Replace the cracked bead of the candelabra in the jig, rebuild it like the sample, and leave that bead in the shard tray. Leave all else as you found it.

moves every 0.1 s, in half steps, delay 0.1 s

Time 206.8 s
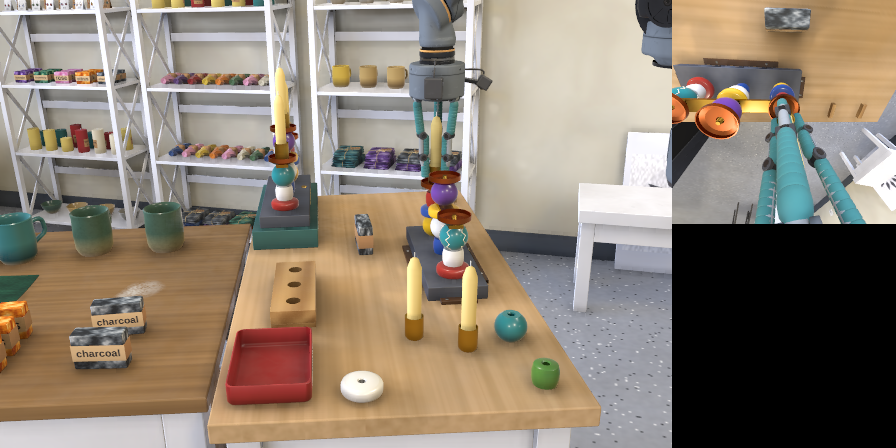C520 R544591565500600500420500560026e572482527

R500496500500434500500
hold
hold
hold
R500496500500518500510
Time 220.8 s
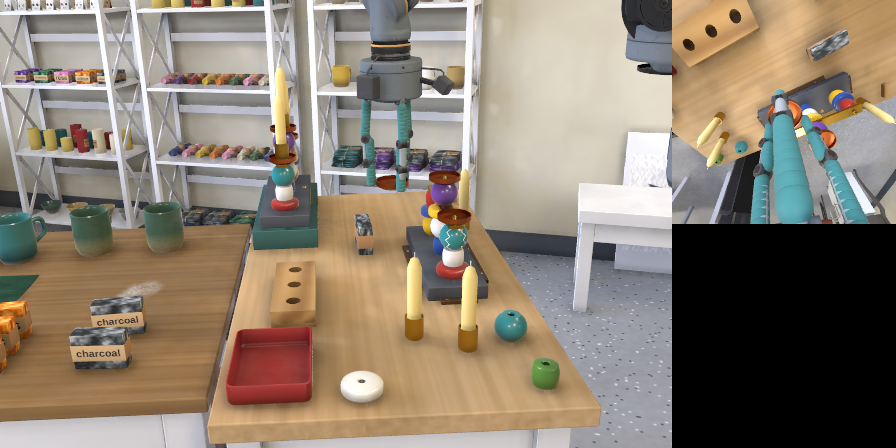C520 R521584530500600500466500594055e553472499

R461544404500512500500e455520435
R464544402500514500500e458522435
R468548400500514500500e459524440
R471550403500514500500e459526440
R474552406500514500500
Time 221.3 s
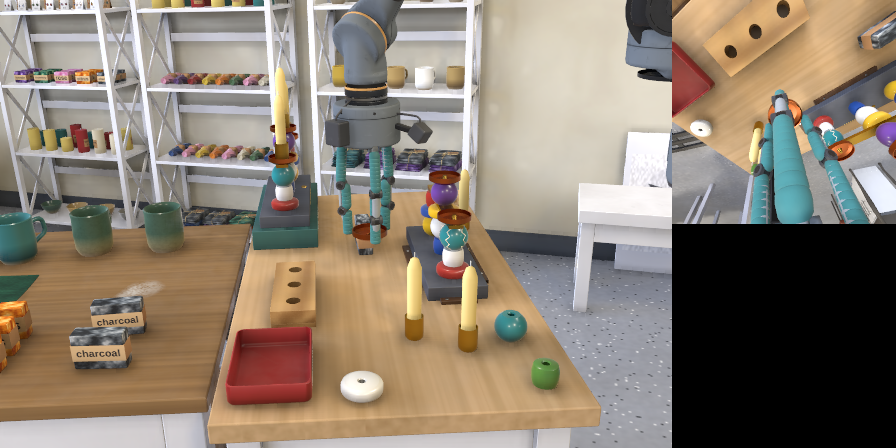C520 R509598501500600500480500598055e541478483

R477554403500514500500
R481556408499514501500
R486556416499512501500
R492556439500510500500
R497556459500508500500
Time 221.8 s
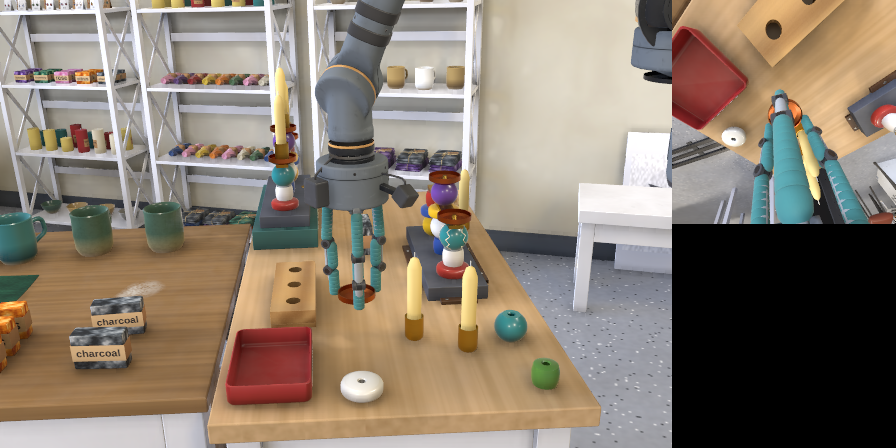C520 R503613477500600500493500600055e531487467

R499552479
R500542494
R500530500
R499520501
R499510501
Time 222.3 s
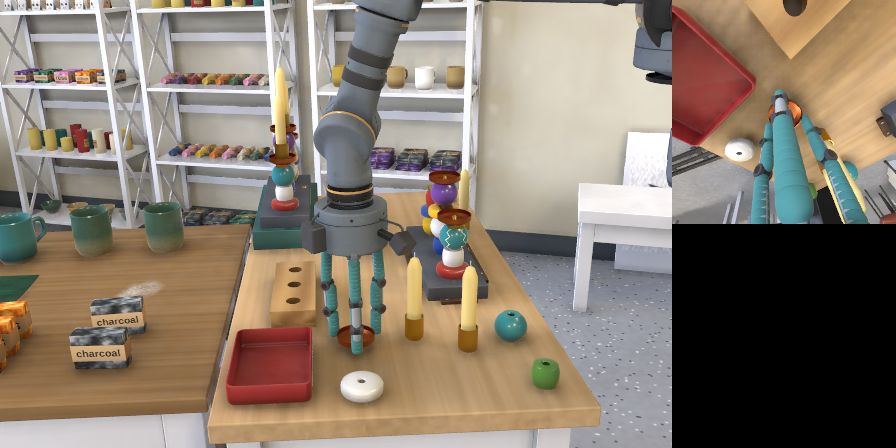C520 R503625471501600500497500600055e528498464

R500504500
hold
hold
R500502500500500500513
hold
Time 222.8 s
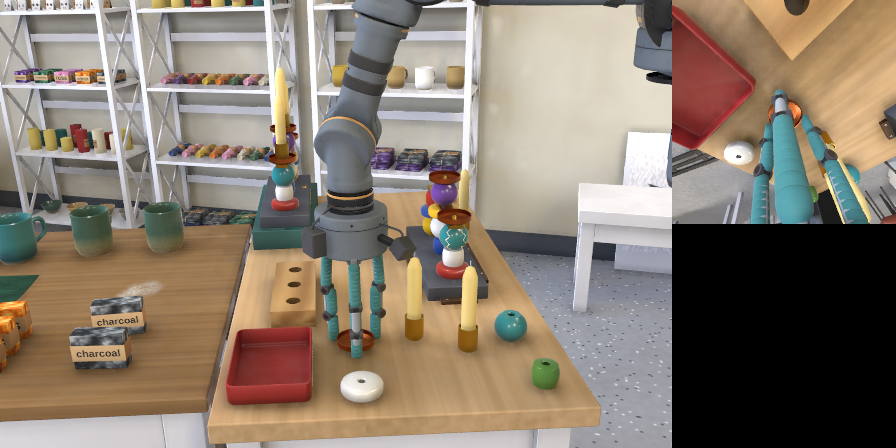C520 R503626471500600500497500600055e528499464

hold
hold
hold
hold
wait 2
R500484500
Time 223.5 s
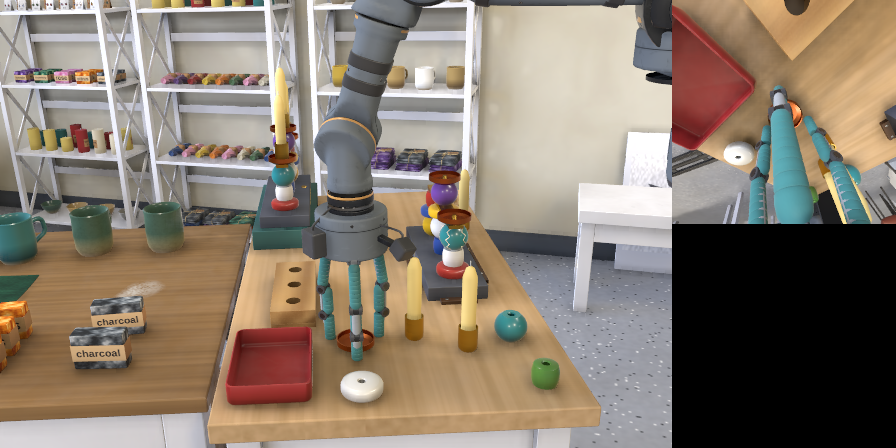C520 R503626471500600500497500600068e528499464

R501464501500500500503
R504440513500496500500
R509426530500492500500
R518426554500486500500
R528432573500482500500
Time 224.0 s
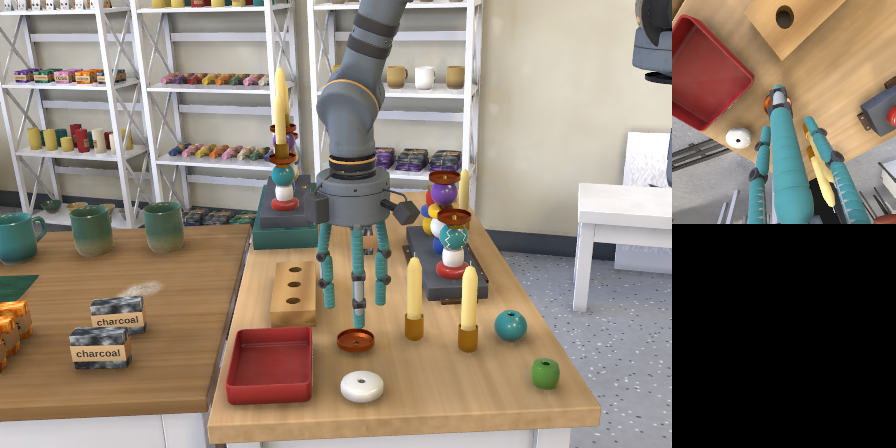C520 R504615474500600500494500600071e531488465

R536440579499480499500
R545444579499480499500
R551446576500480500500
R556448574501480499500
R563450572500480497500
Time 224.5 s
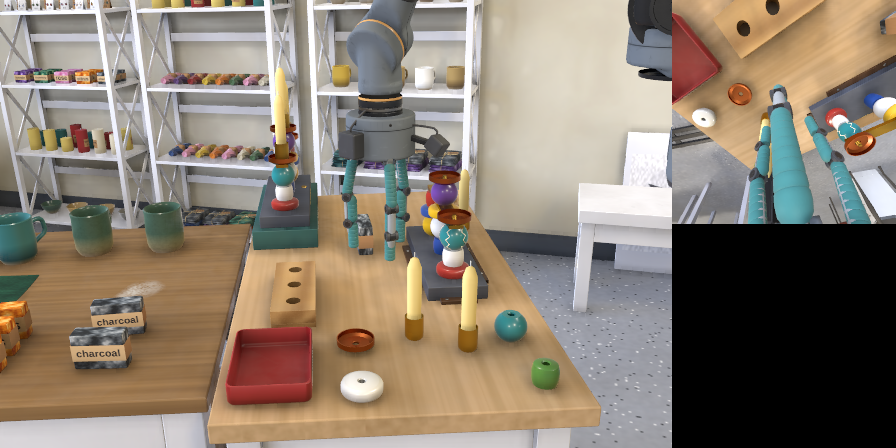C520 R515597496499600500474500597071e542474479

R568454568499480499500
R575460564499480499500
R578466558501480499500
R575480547501482499500
R570496536499482499500
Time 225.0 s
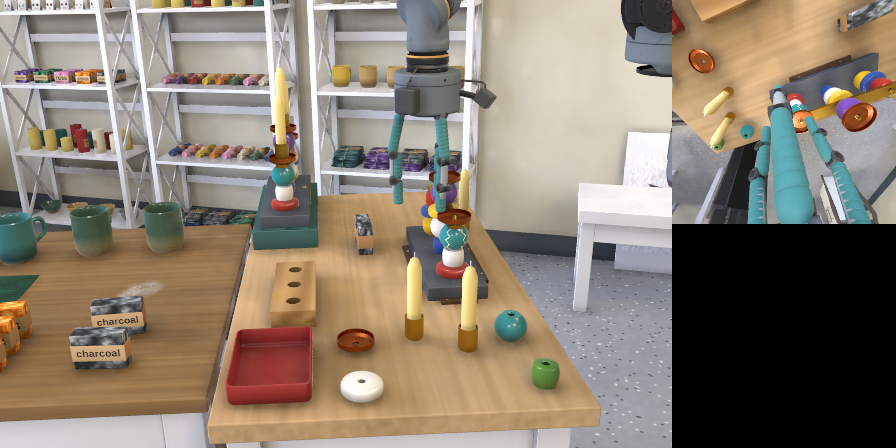C520 R535586513499600500456500590071e558462491

R555518525499484499500
R538534516501488499500
R520540506
R504536502
R499530499
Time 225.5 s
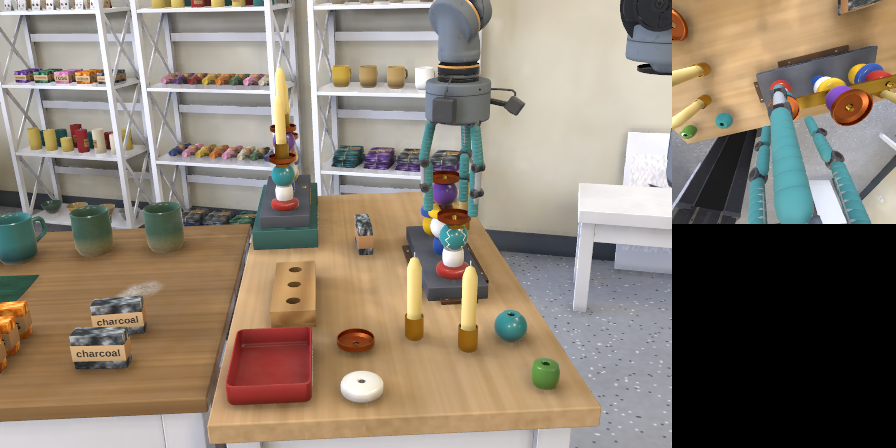C520 R545591518500600500447500585071e563463500

R499520499
R500510500500500500500
hold
hold
R500500500500500500482
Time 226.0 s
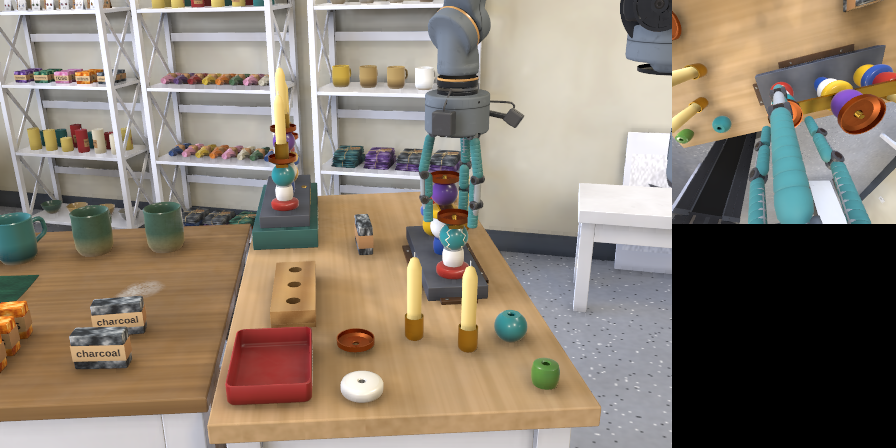C520 R545596518500600500447500585071e561467502

hold
hold
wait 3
R500500500500500500497
hold
hold
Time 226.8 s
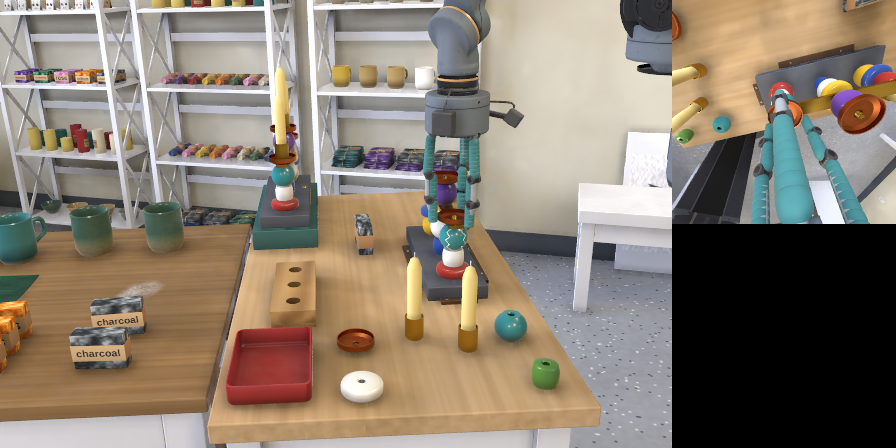C520 R545596518500600500447500585055e561467502

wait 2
R500480500
R499464496
R499466476500504500500
R498482452500508500500e497482456
R498502425500512500500
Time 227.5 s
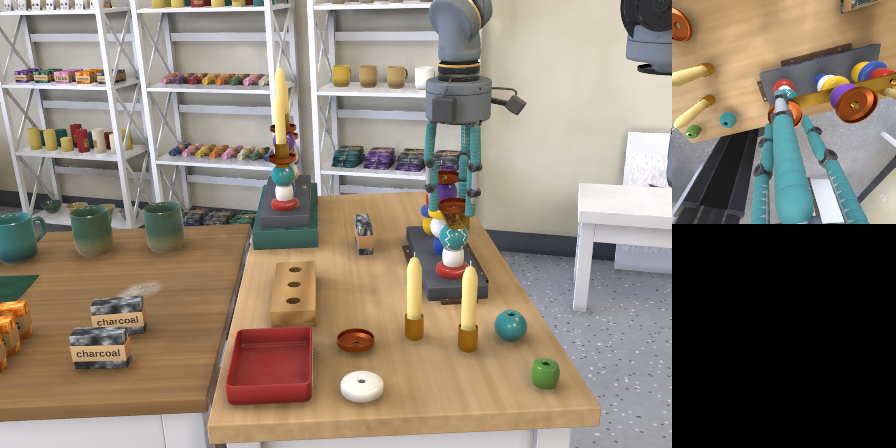C520 R545590514500600500449500586055e562462498

R495522402500516500500
R498548402500518500500
R499570418499518499500
R500588445499516499500
R498598466500516500500
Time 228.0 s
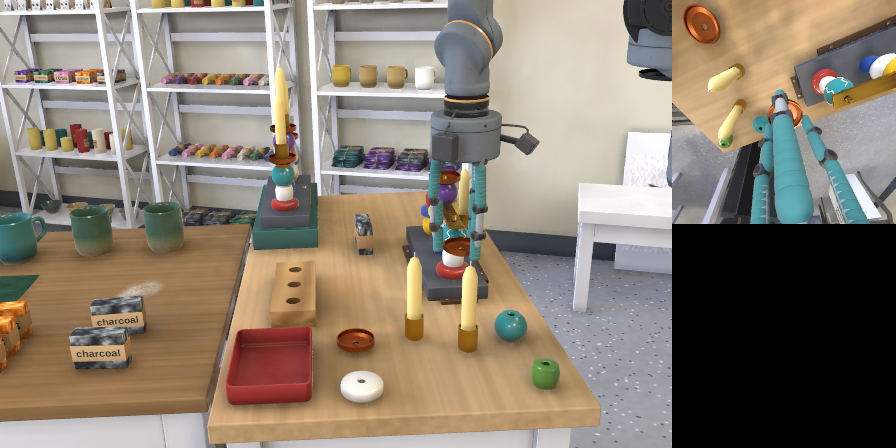C520 R545602492500600500462500593055e552467487

R498590483500514500500
R500574494500510500500
R500558500
R500544500
R500530500
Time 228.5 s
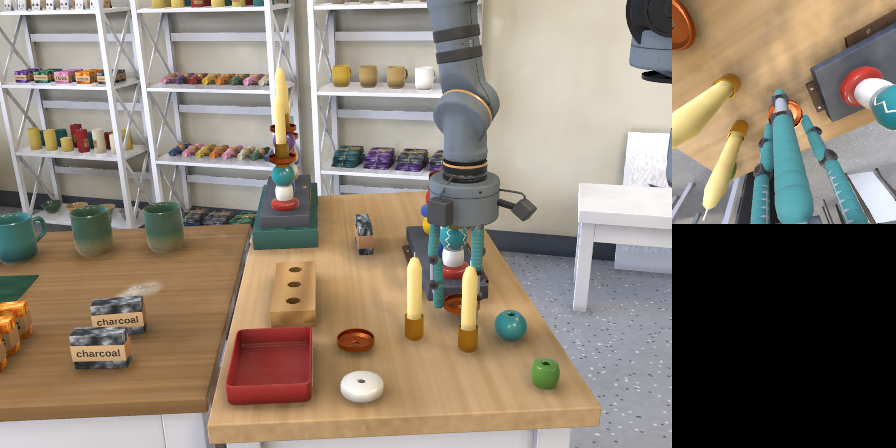C520 R544622488500600500471500596055e542488489

R499520501
R500510500
hold
hold
R500502500500500500512
hold
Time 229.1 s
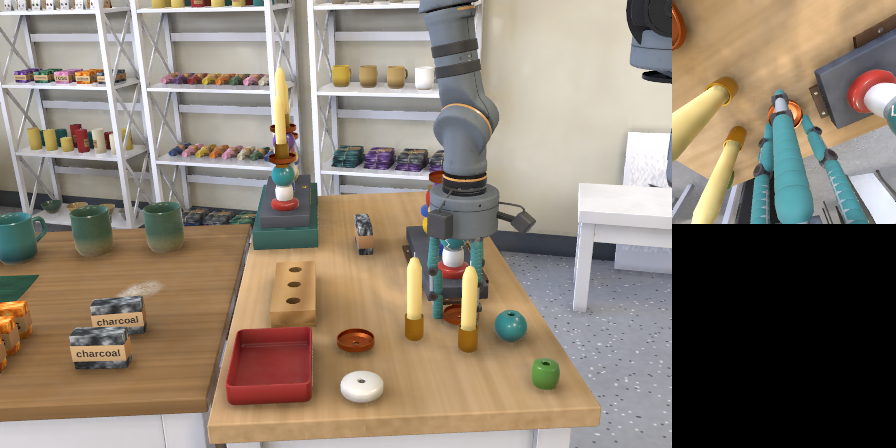C520 R544626488500600500471500596055e541493490

hold
hold
hold
hold
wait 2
R500482500
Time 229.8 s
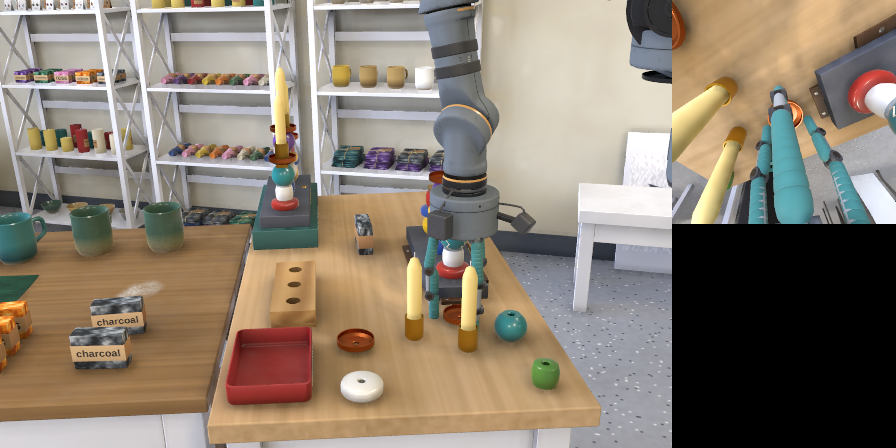C520 R544627488500600500471500596067e541493490

R501462501500500500503
R506436506500498500500
R511420514500496500500
R519414532500494500500
R527418549499492499500
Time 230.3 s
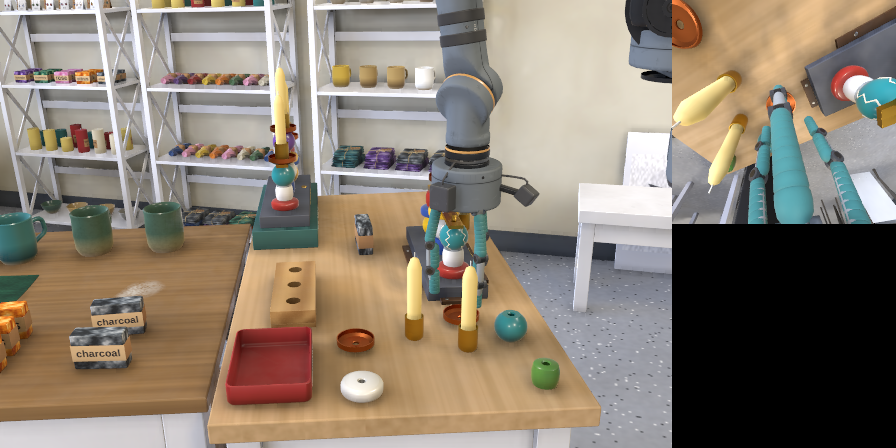C520 R545614490500600500469499595070e545481489

R527426563499490499500
R525430573499488499500e567444519
R518436580499490499500e563454514
R512438582500490500500
R505442586500490500500
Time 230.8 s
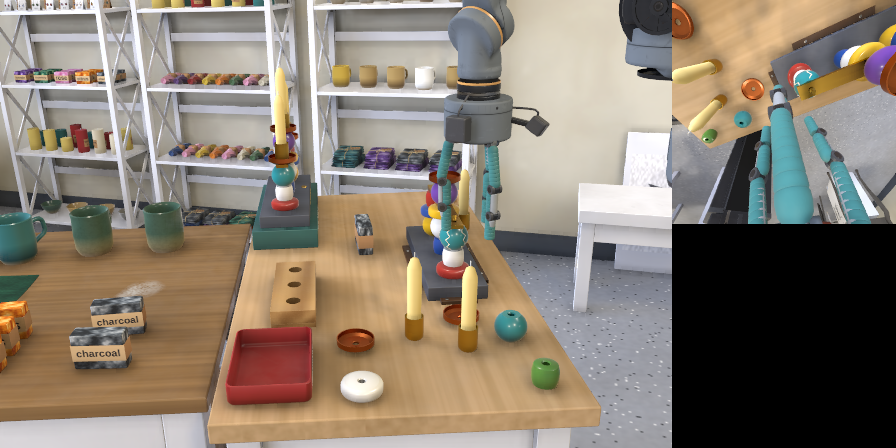C520 R551594507500600500461500592070e562463494

R498446590500490500500
R488450589500490500500
R481456587500490500500
R475468579500490500500
R473484567500490500500
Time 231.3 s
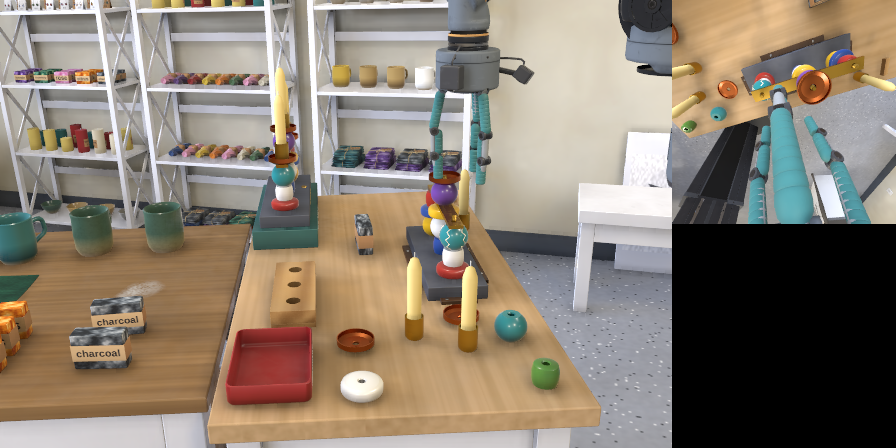C520 R550580530500600500453500588070e571459501

R475504549500492500500
R479520533501494501500
R488530517
R494532506
R499528501
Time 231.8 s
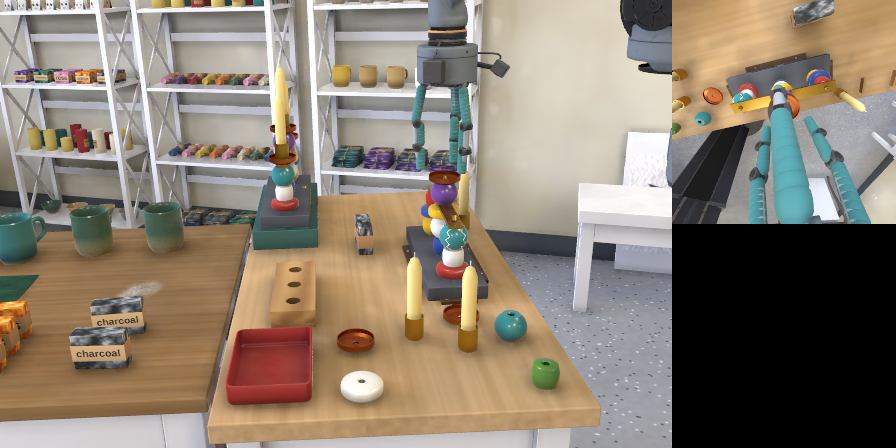C520 R545581541500600499447501585070e569465508

R500520500
R500510500
hold
hold
R501500499500500500483
hold
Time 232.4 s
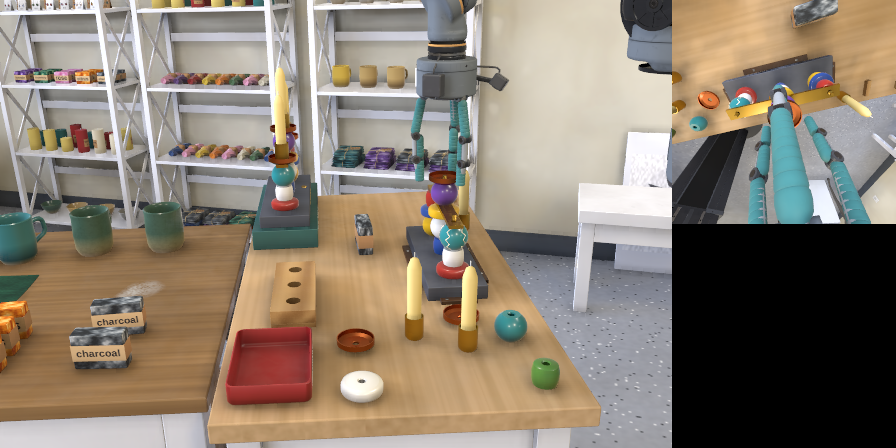C520 R544586542500600500447500585070e568468510

hold
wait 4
R500500500500500500497
hold
hold
hold
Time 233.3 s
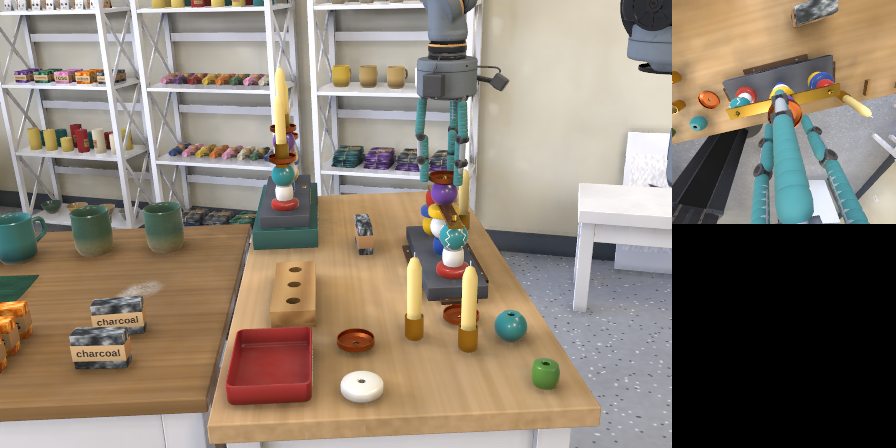C520 R544586542500600500447500585055e568467510

hold
R500482500
R496464498
R478466494
R457484483
R434506466
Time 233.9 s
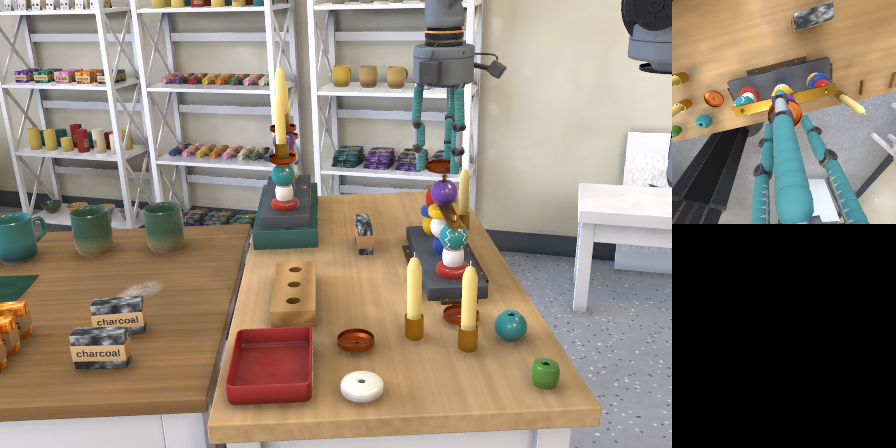C520 R542580541500600500447500585055e568465507

R422524450
R424536435
R434542428
R448550422
R461558421
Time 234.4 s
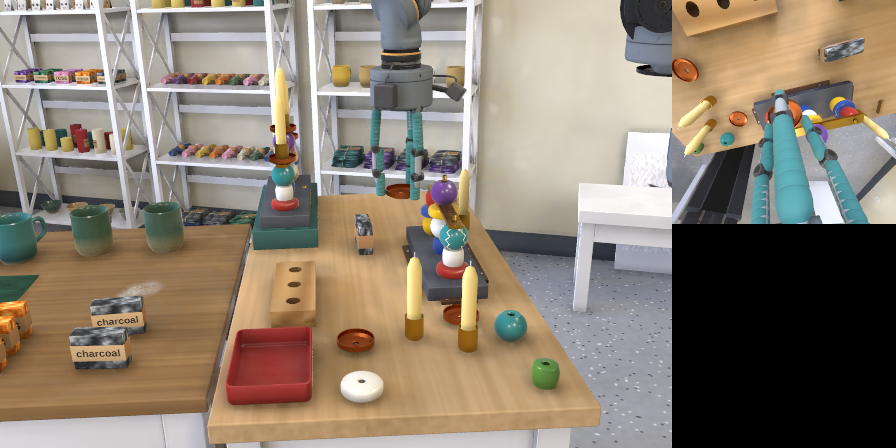C520 R523588525500600500447500585055e555471499

R474568426
R483578430
R493584446500500500500
R499586465
R500578483
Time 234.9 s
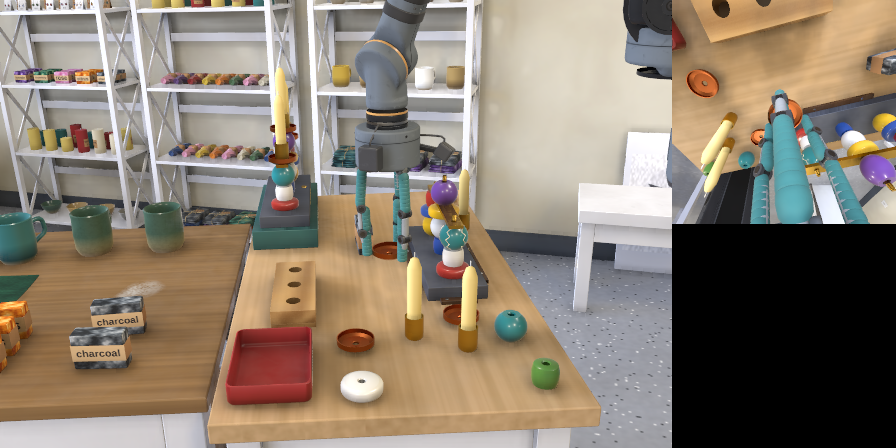C520 R518606508500600500447500585055e543482491

R500568492
R500554497
R501542499
R499530501
R500522500
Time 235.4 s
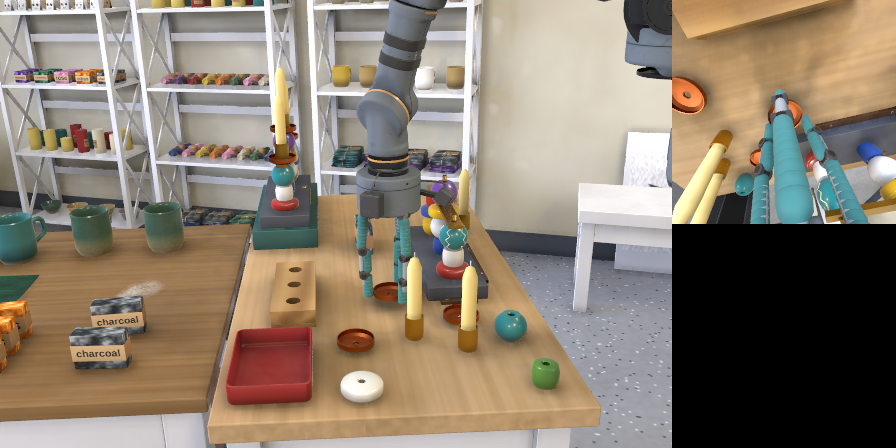C520 R518624505500600500447501585055e538495492

hold
R500502500
hold
hold
R500502500500500500512
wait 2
